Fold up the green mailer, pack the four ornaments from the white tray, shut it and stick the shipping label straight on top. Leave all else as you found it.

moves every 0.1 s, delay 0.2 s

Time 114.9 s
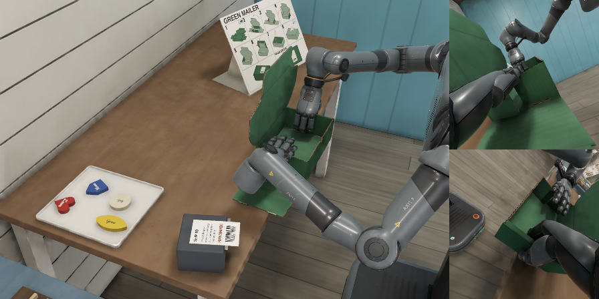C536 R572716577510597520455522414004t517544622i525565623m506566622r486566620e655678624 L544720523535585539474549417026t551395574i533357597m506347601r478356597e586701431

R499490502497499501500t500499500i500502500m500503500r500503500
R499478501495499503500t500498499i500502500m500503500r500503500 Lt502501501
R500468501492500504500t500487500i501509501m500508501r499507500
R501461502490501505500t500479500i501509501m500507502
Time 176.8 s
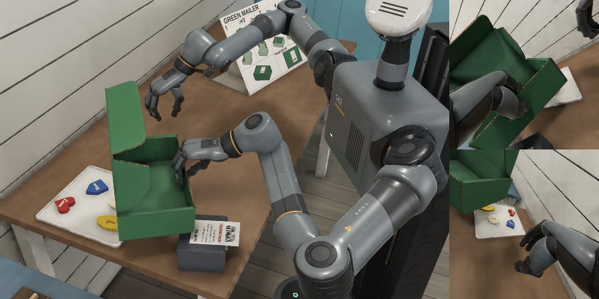C536 R456680537496600498407495464031t517523623i526570624m506571625r485571621e552635608 L475678469460592500592540500000t517458622i524443624m506447624r487451621e543659382

hold
hold
hold
hold
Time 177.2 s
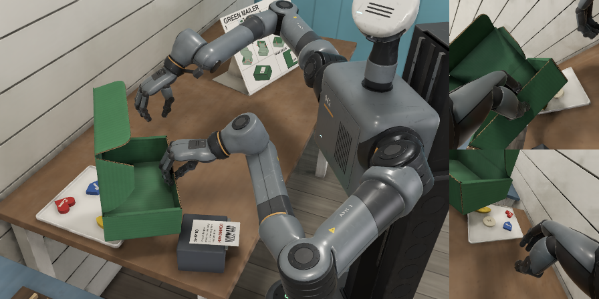C536 R451680537496600498407495464031t517523623i526570624m506571625r485571621e545635607 L470678468460592500592540500000t517458622i524444625m506448624r487451621e536659381

hold
hold
hold
B500500499
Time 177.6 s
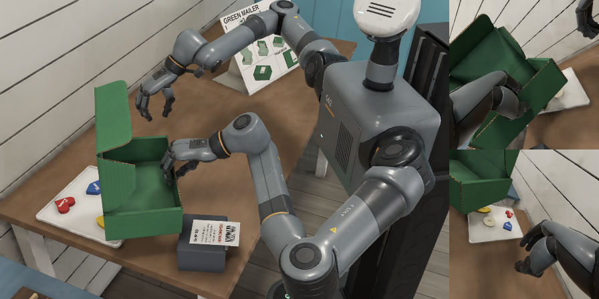C536 R452680537495600498407495464031t517523623i526570624m506571625r485571621e545635607 L470678468460592500592540500000t517458622i524444625m506448624r487451621e536659381

B500500493
B500500481
R500500501 B500500466
R501500502 L501499502 B500500453
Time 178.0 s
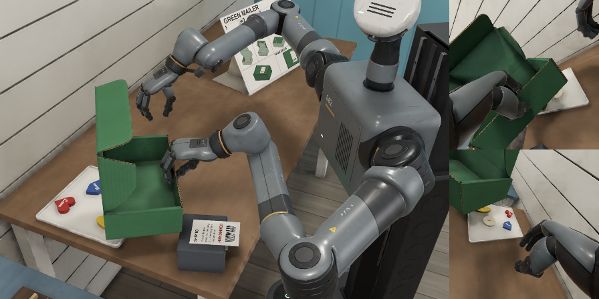C536 R452680538495600498406495465031t517523623i526570624m506571625r485571621e546635607 L470678470460591501591540499000t517458622i524444625m506448624r487451621e535659381

B500500443
R501500501 L500499502 B500500435
R501500501 B500500430
B500500426
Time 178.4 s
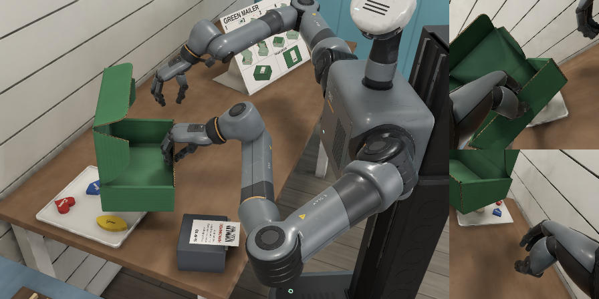C536 R461680560495600499402495479031t517523623i526570624m506571625r485571621e562634613 L469678489460591507590540485000t517458622i524444625m506448624r487451621e522659390

B500500425
B500500426
B500500431
B500500438
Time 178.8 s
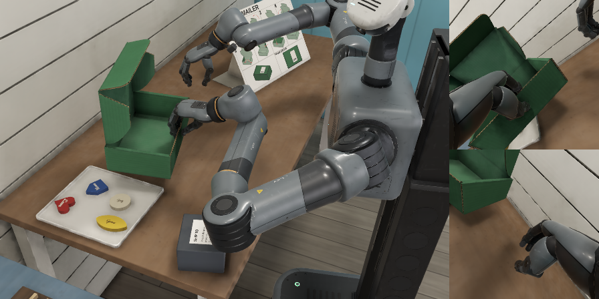C536 R481680588495600500400495501031t517523623i526570624m506571625r485571621e590634618 L472678518463591515585540466000t517458622i524444625m506448624r487451621e502659410

B500500448
L500500499 B500500459
R499499499 B500500472
L500500498 B500500486
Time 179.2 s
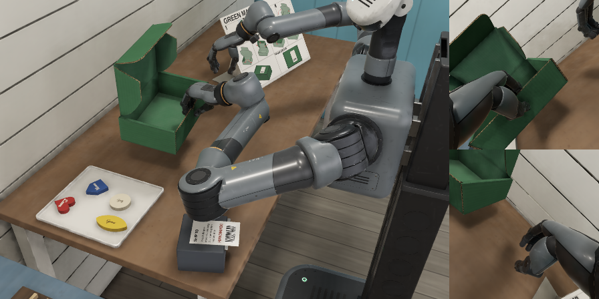C536 R501680608495600501402495519031t517523623i526570624m506571625r485571621e615634617 L480678540466591521577540451000t517458622i524444625m506448624r487451621e489659430

R498500498 L499500497i498526485m500514491
L499499498
hold
hold
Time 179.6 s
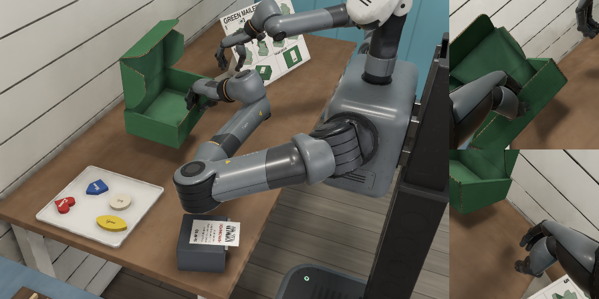C536 R505680611495600501403495523031t517523623i526570624m506571625r485571621e622635616 L482678544467591523575540448000t517458622i524444624m506448624r487451621e486659435

hold
L507510508497501499500
L513521516493502497500t502470485i498526486
L514528517492502497500
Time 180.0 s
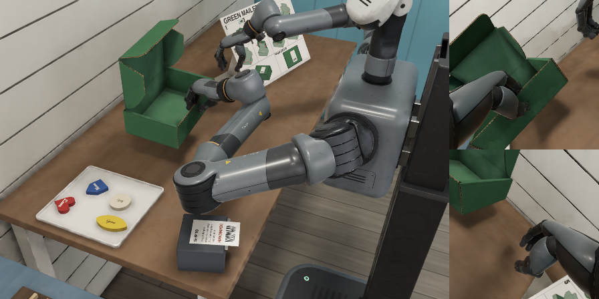C536 R505680611495600501403495523031t517523623i526570624m506571625r485571621e621635616 L482678544467592522575540448000t517459622i524444624m506448624r487451621e486659435

L511531514494501498500
L507535508497501499500e503511509
L503534502e503511500
L500529499e503510497
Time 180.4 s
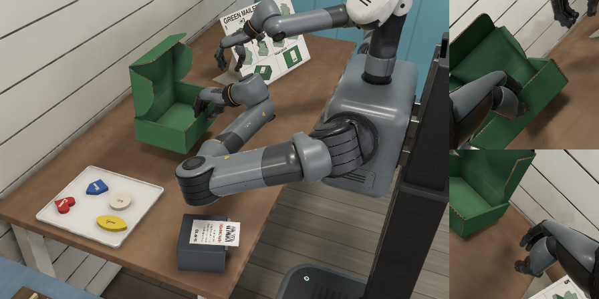C536 R505680611495600501403495523031t517523623i526570624m506571625r485571621e621635616 L488691551471595514576531442000t517459622i524444624m506448624r487451621e486663445

L500523499
L501519500500500500500
L501516500
L500511499
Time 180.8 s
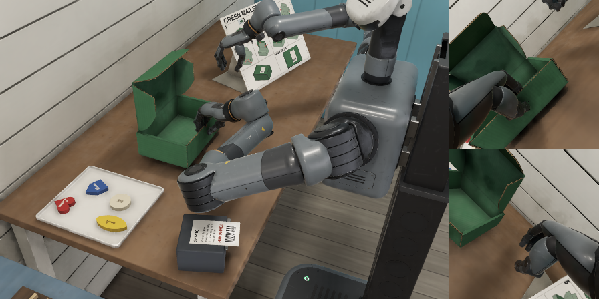C536 R505680611495600501403495523031t517523623i526570624m506571625r485571621e621635616 L488703551472595513575531442000t517459623i524444624m506448624r487451621e488668444

hold
hold
hold
L500502500500500500500t501484494i499514494m500507496r500503499
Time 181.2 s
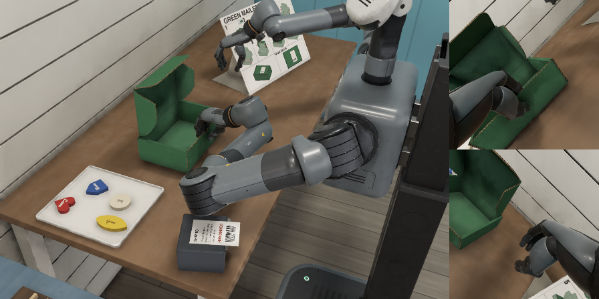C536 R505680611495600501403495523031t517523623i526570624m506571625r485571621e621635616 L488707551472595513576531442000t517459623i524444624m506448624r487451621e489670444

L500504500t500499500i500501500m500501500r500501500
Lt500501500i500499500m500499500r500499500
Lt500501500i500499500m500498500r500499499
L500500500t500502499i500498499m500498499r500497500
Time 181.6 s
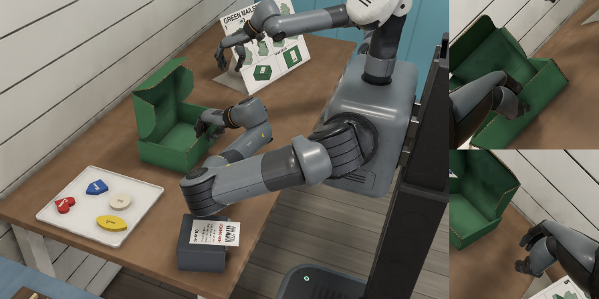C536 R505680611495600501403495523031t517523623i526570624m506571625r485571621e621635616 L488708551472595513576530442000t517460623i524443625m506447625r487450621e489670444

Lt500502499i500498499m500498499r500497500
Lt500509500i501491500m500490500r499488500
L500497500500500499500t500516500i501486500m500485500r499484500
L499485500498498495500t500519501i502483500m500485500r498481500
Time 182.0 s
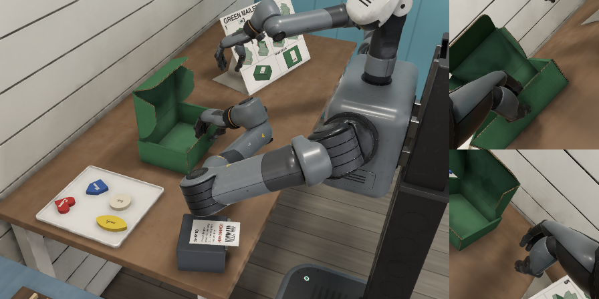C536 R505680611495600501403495523031t517523623i526570624m506571625r485571621e621635616 L488708551472595513576531442004t517463622i525441624m506444624r487447621e489670444

L497471500495496490500t500519501i502482500m500483500r498481500e494484508
L496463497493496486500t500513501i501488501m500486501r499488500e493479508
L494463491493496485500t500508500i500495500m500490500r499490500e494480503
L488474476494496488500m500495500
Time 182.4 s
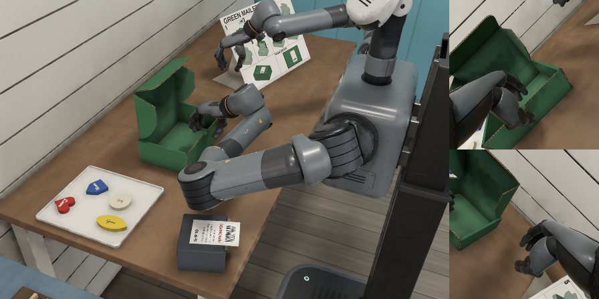C536 R505680611495600501403495523031t517523623i526570624m506571625r485571621e621635616 L487700551482598508580520444045t517484624i527420624m506425624r485424621e488667446

L482488461495497491500
L478497452496497492500r500499500
L478498451497498493500
L479499453497498494500e510489454
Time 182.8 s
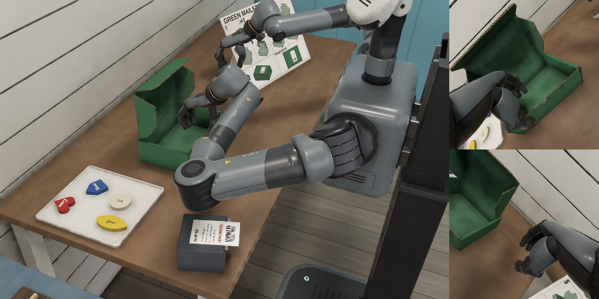C536 R505680611495600501403495523031t517523623i526570624m506571625r485571621e621635616 L482691538499600499585501447055t517489623i527418624m506417624r484417621e486661439

L478499454496498494500
L477498454497498495500
L476498454499499497500
L473497455501500501500
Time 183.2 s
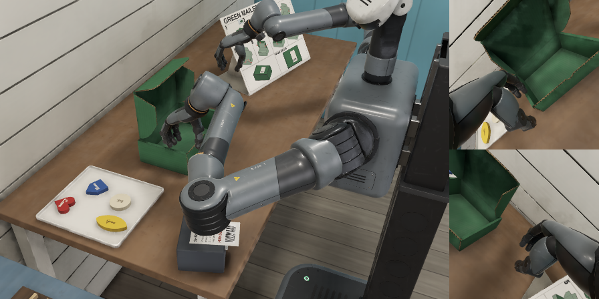C536 R505680611495600501403495523031t517523623i526570624m506571625r485571621e621635616 L473691517508600495586490450055t517489623i527418624m506417624r484417621e491657419

L471495457502502504500
L469493458503503507500
L470494460505503508500e532473464
L475495466505502508500e529473473
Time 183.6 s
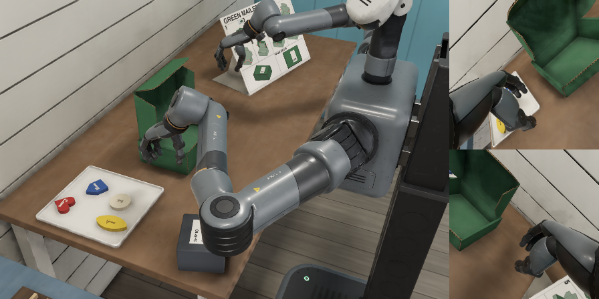C536 R505680611495600501403495523031t517523623i526570624m506571625r485571621e621635616 L461689498506600497585493448055t517489623i527418624m506417624r484417621e501651400

L480496473503502506500e522478482
L489498486501501503500e511487492
Le503495498
hold
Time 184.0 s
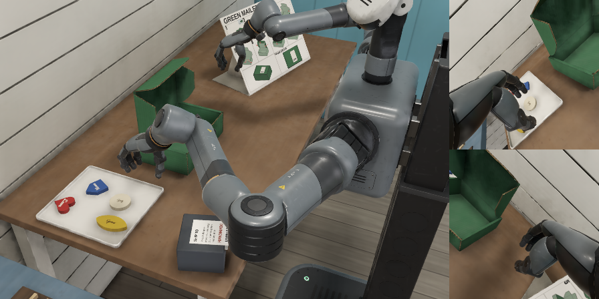C536 R505680611495600501403495523031t517523623i526570624m506571625r485571621e621635616 L450687485496600503583505445055t517489623i527418624m506417624r484417621e513640388

L500499500
hold
L498500500t500502500i500497500m500498500r500498500
L487503505500504500500t500504500i500495500m500496500r500496500
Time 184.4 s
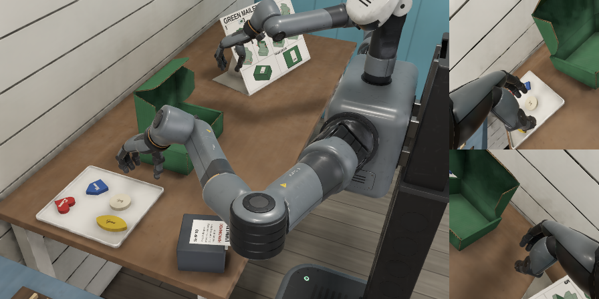C536 R505680611495600501403495523031t517523623i526570624m506571625r485571621e621635616 L450687485496600503583505445055t517489623i527418624m506417624r484417621e513638388

L474505510499508499500m500496500
L462507515499511499500t500503500r500497500
L455508517499512499500
L453508518499513499500
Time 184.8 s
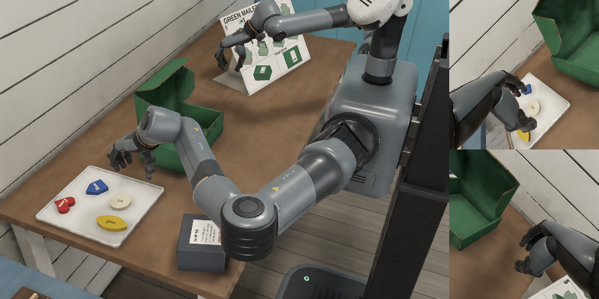C536 R505680611495600501403495523031t517523623i526570624m506571625r485571621e621635616 L442688487497600502579504439062t517492623i527414624m506414624r484414621e509643391

L453508519498513499500
L453508519498513499500
L454508518499513500500
L463507514499511500500
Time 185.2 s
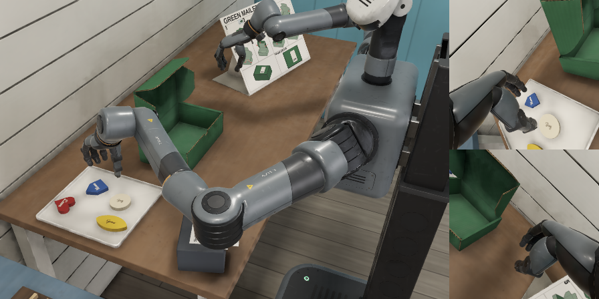C536 R505680611495600501403495523031t517523623i526570624m506571625r485571621e621635616 L422692496500600500565500424063t517493623i527413624m506413624r484413621e497653406

L473504510499508500500
L485501505
hold
L500500499500500501500
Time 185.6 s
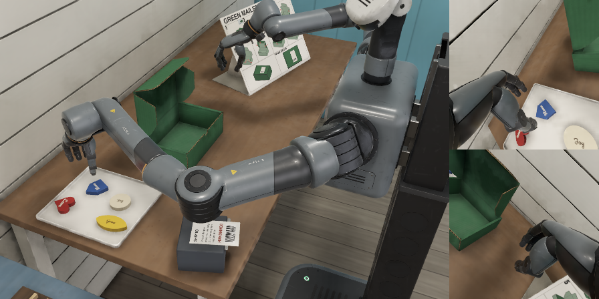C536 R505680611495600501403495523031t517523623i526570624m506571625r485571621e621635616 L407695501502600499553498415063t517493623i527413624m506413624r484413621e488655425

hold
hold
L503512502500496500500t500501500m500499500
L506525504500492500500
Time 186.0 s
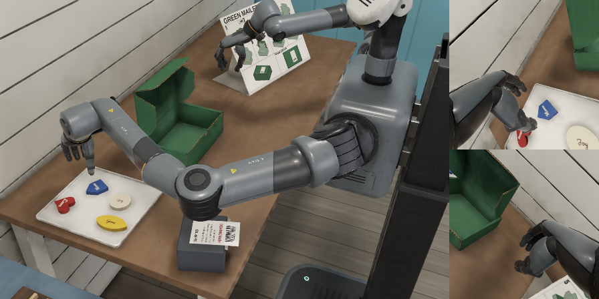C536 R505680611495600501403495523031t517523623i526570624m506571625r485571621e621635616 L407695501501600499552498415063t517493623i527413624m506413624r484413621e488655426

L507533505500490500500
L507535505500490500500
L506531505500493500500e504510497
L503523502500496501500
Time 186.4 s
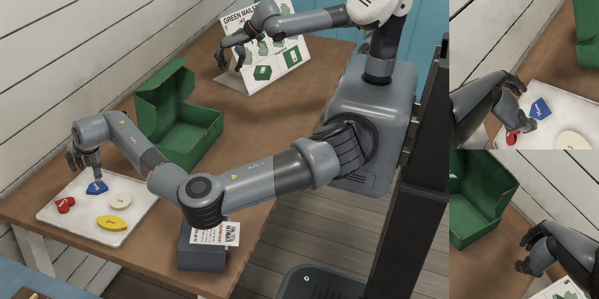C536 R505680611495600501403495523031t517523623i526570624m506571625r485571621e621635616 L409706503501600499562498422065t517494623i527413624m506412624r484413621e489659424

L501519500
L501517500
L500510500
hold
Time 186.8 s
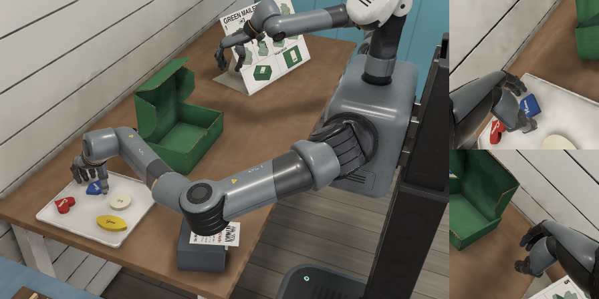C536 R505680611495600501403495523031t517523623i526570624m506571625r485571621e621635616 L410716504501600498567498425065t517494623i527413624m506412624r484413621e490663424

hold
Lt500496500i500504500m500503500r500503500
Lt500494500i499506500m500505500r500505500
Li499506500
Lt500495500i499506500m500505500r500505500
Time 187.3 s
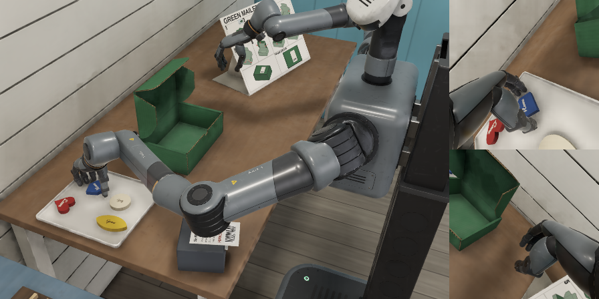C536 R505680611495600501403495523031t517523623i526570624m506571625r485571621e621635616 L410718504501600499567499425062t517493623i527415624m506413624r484414621e490664424

Lt500496500i499505500m500505500r500505500
Lt500496500i500505500m500505500r500505500
Lt500496500i500505500m500505500r500505500
Lt500496500i500504500m500505500r500505500
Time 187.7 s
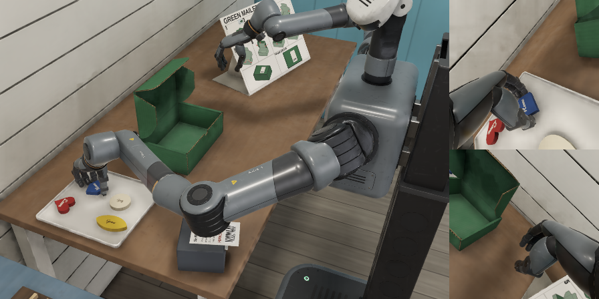C536 R505680611495600501403495523031t517523623i526570624m506571625r485571621e621635616 L410718504501600499566499425049t517487623i526422624m506420624r484420621e490664424

Lt500496500i500504500m500504500r500505500
Lt500499500i500499500m500499500r500505500
Lt500495500i500502500m500501500
Lt501490499i500505500
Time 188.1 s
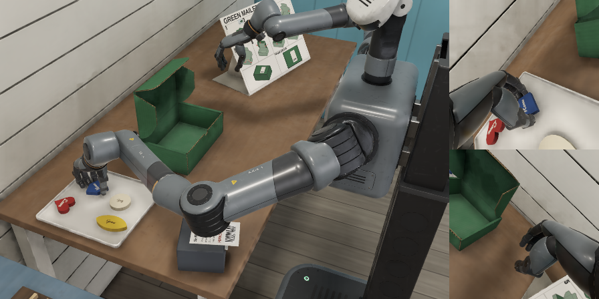C536 R505680611495600501403495523031t517523623i526570624m506571625r485571621e621635616 L410717504501600499566499425044t517485624i526425625m506424624r485426621e490664424

Lt501487498i499507499m500504499
hold
Lt501487498i499509499m500506499r500502500
hold
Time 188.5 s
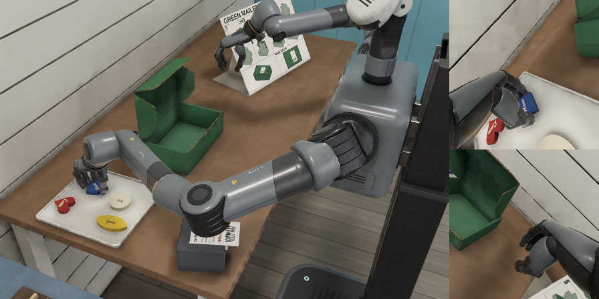C536 R505680611495600501403495523031t517523623i526570624m506571625r485571621e621635616 L410717504501600499566499425042t517482623i526424625m506423624r485429621e490664424

hold
L501484500
L505468500500499499500
L521465500499498498500
L538473499498496497500
L547480499498495496500
